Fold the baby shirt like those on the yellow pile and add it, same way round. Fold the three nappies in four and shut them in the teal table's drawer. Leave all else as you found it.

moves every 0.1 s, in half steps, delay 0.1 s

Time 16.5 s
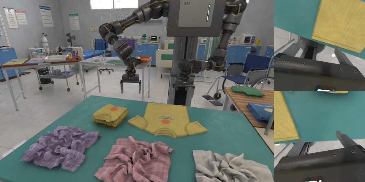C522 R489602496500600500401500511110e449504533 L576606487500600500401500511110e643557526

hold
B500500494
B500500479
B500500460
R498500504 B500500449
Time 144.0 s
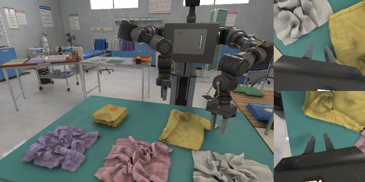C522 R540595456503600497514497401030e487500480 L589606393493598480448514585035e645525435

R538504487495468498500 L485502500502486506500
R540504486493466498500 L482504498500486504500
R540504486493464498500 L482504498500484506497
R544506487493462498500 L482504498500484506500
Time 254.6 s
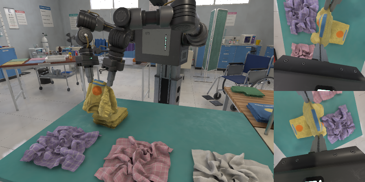C522 R442561433512596476454484413003e422485510 L466562421474597496543515589002e544487419

R495518497 L496518498496496501500
R499518501499500501500 L500518503496498501500
R503520506499500501500 L503520506
R504522510 L505522509497500503500
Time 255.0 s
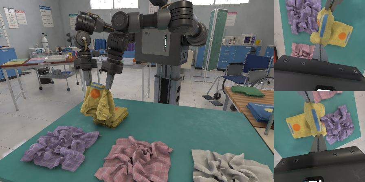C522 R440565432511596475456482412003e422487510 L465565420474596493540518590002e543489419

R505522512497500500500 L507524510
R506524513496500501500 L506524513
R508524515 L506524513499500501500
R508524515497500503500 L506524516
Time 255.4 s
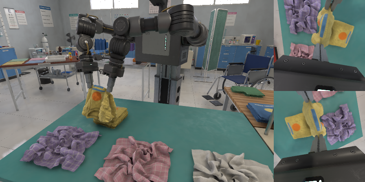C522 R441569434511596474456481412003e419490511 L466569422473596491540519590002e544492418

R508524515 L508524517496500501500
R508526517496500501500 L509524519496500501500
R509526522496500501500e482510519 L510524520494500503500
R511526525494500503500 L510526523
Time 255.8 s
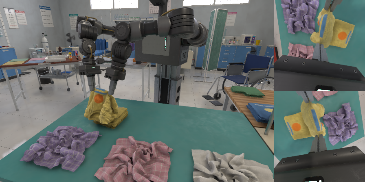C522 R442574437509596472457479413003e417493513 L467574425472595489540522589002e544494418

R513524526494500503500 L513526526494498503500e497510500
R514524528494500503500 L514528528494498503500e496508501
R514526528494500503500 L514528528494498503500
R514528530494500503500 L513526529494500503500
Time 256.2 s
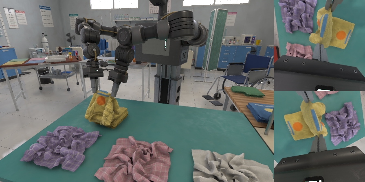C522 R444579441508594468457475414003e414496517 L470579429471595486539525589002e544497417

R513528529493502504500 L513526529493500504500
R514528530493502504500 L514526530493500504500
R514528528493500504500 L515528529493498504500
R514528528493500504500 L515528529493498504500
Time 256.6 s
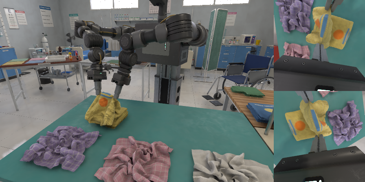C522 R447584447505593464456470415003e411499520 L472584435469593482538530588002e542499418

R515530529493500504500 L515530529493500504500
R514530530491502502500 L513530529493500504500
R514530530491500502500 L514530530491500502500
R514530530490500504500 L514530530490498504500
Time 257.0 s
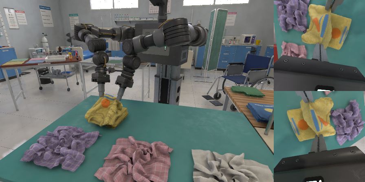C522 R449590452503591460457465417003e408504523 L475590440466591477537535586002e540503419

R514528530491500505500 L514528530491498505500
R514528530491502505500 L514528528491498505500
R514526528491502505500e494520508 L514526528491500505500e469502528
R513524526490502504500 L513524526490500504500e456490534
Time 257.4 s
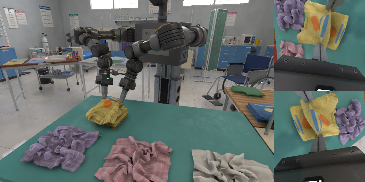C522 R452595458501589454457459419003e407509525 L477595446464589472535541584002e535507422

R513522526490500504500 L513522526490498504500e456492537
R511522528490500504500 L513522529490498504500e458508537
R513522529490500504500 L513522529491498505500e457502542
R513522526490502504500 L513522526490500504500e449496551
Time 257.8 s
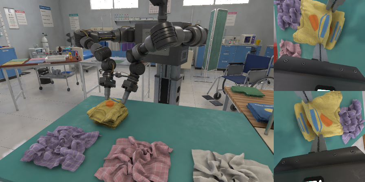C522 R454600463498586449458453423003e405514527 L479599451462586466533547582002e528507428

R514520525491502505500 L513520523490498504500e450498553
R511520525491502505500 L513520523490498504500e458512549
R509514519491500505500 L509514519493498504500
R506510513 L506510513494500503500
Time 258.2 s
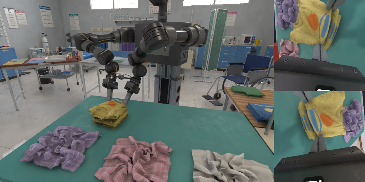C522 R456603468495583444459447426003e405519529 L482603456460583460531553579002e520507437

L504504507
L503502503499500501500
hold
hold
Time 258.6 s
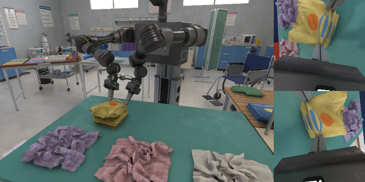C522 R457605469494581442459445427003e405522530 L483605457459581458530555578002e517509441

hold
hold
R501500501
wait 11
R501502501499500501500 L500502503
R501504501 L501504504499500501500
R501506504496500501500 L503506506
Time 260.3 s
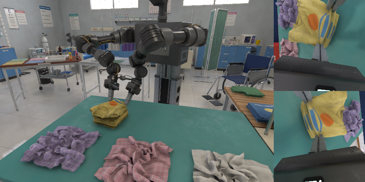C522 R457605469494581442460444427003e405522530 L483605458459581458530556578002e517509441

R503508506 L503508506496500501500
R504508507496502501500 L503508506496500501500
R504508507 L504508507
R504506507497500503500 L504506504499500501500
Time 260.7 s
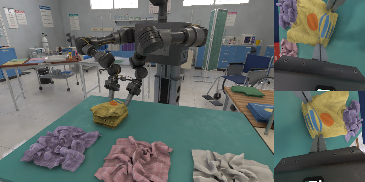C522 R458606470493579440459443429003e404525532 L483606459458580456529557576002e515511443

R503506506499500501510 L504506507499500501506
R501502504499500501505
R501500504500500500515 L501500504499500501513
R501498504 L503498500
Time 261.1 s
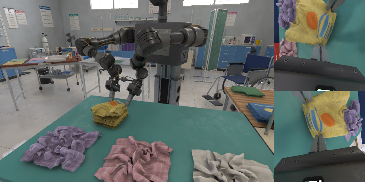C522 R458607471492579439460442430010e404527533 L483607460457579456529558576013e514512445

R501498501500500500518 L504498502500500500507
R501498501 L504498502
R501496504 L504496504
R501494507 L504494507e492488512
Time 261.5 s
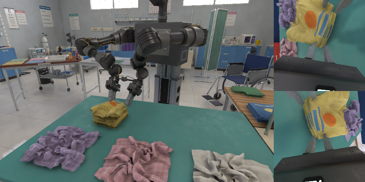C522 R458607472492579439460442429026e404527533 L484607460457579456529558576026e513512446

R502488511501500499503 L505490512501500499503e489480515
R505484514503500497500e502488496 L509484516503500497500e492472512
R506480519506498497500e504462480 L513480521507500496500e494472505
R506476522509498498500e506450476 L513474521507500496500e498458510
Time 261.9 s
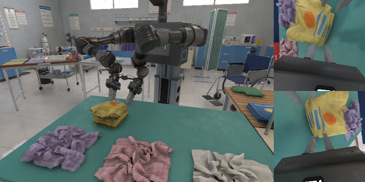C522 R459605474493580440459443429029e404525532 L485605462458580457529557577029e512509448

R506472522510498496500 L513474521509500495500e497450511
R509474522512500495500 L513474518509502495500e504452499
R506476522512500495503 L514476512510502496503e512464486
R502480520512500495500 L514478504512502495500
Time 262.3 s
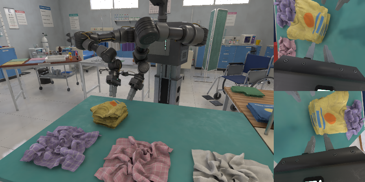C522 R460600478496583445458448425029e405516529 L488600466460583462532552579029e511501450

R498480518512498495500 L517480495512500495500
R492480521515498492500 L520480493513502494500
R486480523516498491500 L527480492514502495500
R477480526518498490500 L533480489517502495500
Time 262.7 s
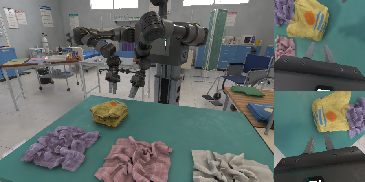C522 R459596482500588452457457421032e404509529 L491596465463587468534544583032e516496443

R473482527520498490500 L536480486519504494500
R467480527522498488500 L539482484520504493500
R466482528522496488503 L542482481520504493503
R463482528521496487500 L545482481520502493500
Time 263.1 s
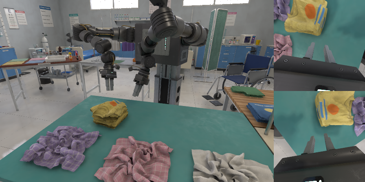C522 R454593487507593464456470415032e400503538 L498593463466592480537533587032e528493430

R462482529521498487500 L546482483520502493500
R460482528521498487500 L543482485520504493500
R460484528522498488500 L545484484517504492500
R462486523520498490500 L541486482517504492500
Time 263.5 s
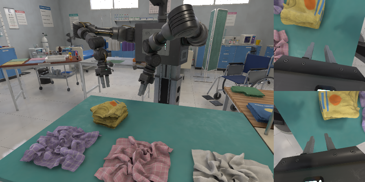C522 R447589492515596476456485412035e397499548 L506589460470595493540520589035e545492417

R465488521518498490500 L539488484516502494500e578496465
R468490521516498491500 L535490485514502495500e571496471
R471490518515498492500 L530490489513502496500
R478492514513498494500 L525494491510502496500
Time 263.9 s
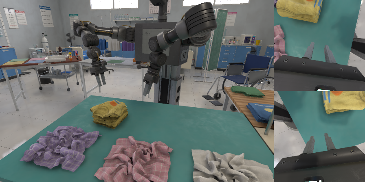C522 R440587496522597488456498410035e396497554 L513587457473596502542509590035e560492410

R482494510509498495500 L517496492509500498500
L510498493
R494500503501500499500 L503498497501500499500
R499500501
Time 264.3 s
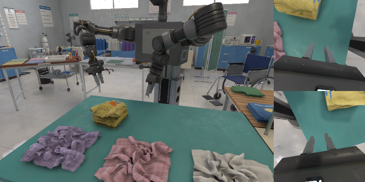C522 R438586498525597493457504410035e396496555 L516586455475596507542504590035e568492407

hold
hold
R500500492501506501503 L495500497500494500503
R500500482501514501500 L488500492503486500505
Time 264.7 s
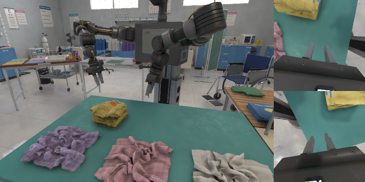C522 R437586498525597493457505410035e396496555 L516586455475597507543505590035e568492408

R499502474501522501500e505494482 L479500486504480499500
R499502472503524500500 L477500483504476499500
R498500467503528500500 L474500483503474497500
R498500464503530500500 L473500482503470497505
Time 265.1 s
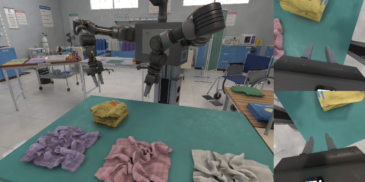C522 R437587494523597491445506416038e397495552 L513586453475597506531502595040e567492408

R498502462503532500500 L469502480504470499500
R499502460503534500503 L466502477503466500503
R498502456503538500500 L464502475504464499500
R498502456503540500505 L464500475504462499503e478496509
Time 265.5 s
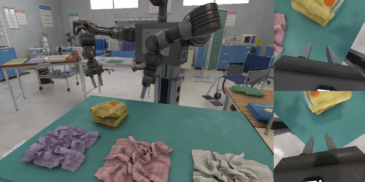C522 R437587486521597488429507430038e398496547 L507587449475597503511500599048e564492409

R497502455503540500500 L463500477504462499500e480494507
R497502452501540499506 L462502475504462502503e478498509
R498504450501542499500 L459502475506460500500e475506509
R498504450501542499508 L460502474506460500504e477510507
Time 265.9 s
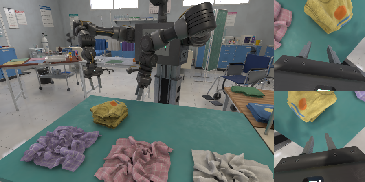C522 R436587478518597485413509451038e400497541 L499587444475597500486497599054e560492410

R498504450501542499500 L459502472506460500500e475510509
R497504452500542497500 L460502474504460502503e480504507
R497504452500542497500 L459502475504460502500
R497504452500540497500 L459502475504460502503
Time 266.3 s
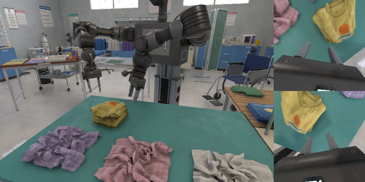C522 R436588468515597482403510477046e402499535 L492587439475597497460493592061e556493412

R498504453499538499500 L462502475504462502500
R498506453499538499504 L463502474504464502500
R500506455497538497500 L463504477504466504500
R499504457499536496500 L463504480504466504505
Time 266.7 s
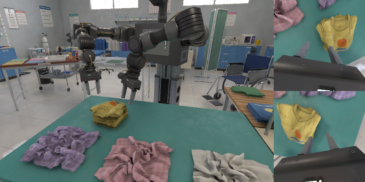C522 R435589460511597478401512501046e405501529 L485588435476597494440490579064e551495413

R499506460499532496500e516508473 L466504480503468503500
R499506463499530496500e514502477 L469502480503472503500
R499506466497528497500e514506477 L470502481503474503500e489534502
R500506470497524497500 L474504483503476503503e495556497
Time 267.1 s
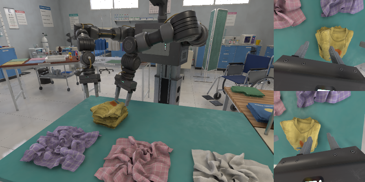C522 R435590452509597475404515522050e408503524 L478589431475596491425487565069e547497415

R502504472499520499500 L475504487503480503500e493564498
R503508476499518499503e506506489 L481506488501484501500e493556501
R501506480499514499500e508510488 L484504491501488501500e490538504
R501506486499510499500 L486504494500490500500e490524504
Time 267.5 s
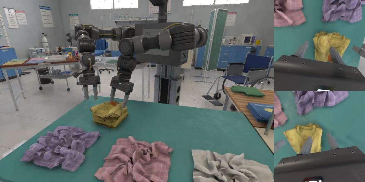C522 R435592447507596473408516535050e410505520 L474589428475596490418485555072e546508415

R502508490 L489504497500494500500
R503510495 L490508498
R504512496 L493510498
R504518496 L496516498
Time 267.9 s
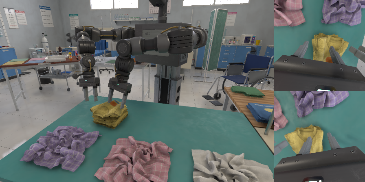C522 R436593445507596473409517538053e411507519 L472591427476596489416485552072e544511416

R503522497 L496518498
R503524497 L494522500
R503526497 L494524500
R503528497 L494526500
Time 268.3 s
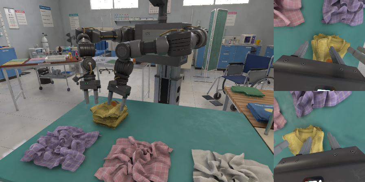C522 R436597445507596473409517538053e411509518 L471594427476596489416485552072e543513416

R503530497 L497526500
R503528497 L497526500
R503528497e506514492 L497526500
R501526499e506510492 L497526500
